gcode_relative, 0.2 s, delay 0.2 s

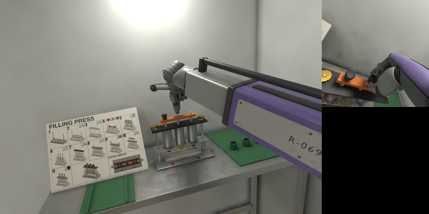R 752 196 1116, 18 -5 -98, 95 -26 19, 17, tips 15 30 122, 24 62 123, 6 62 123, -8 28 64, -17 31 56. Base. Camera 8 356 1366, 95 -12 -29, -16 -98 -14

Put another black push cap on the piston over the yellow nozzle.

G91 G1 X0.9 Y0.4 Z0.2 A0.6 B1.5 C0.0 S2.0
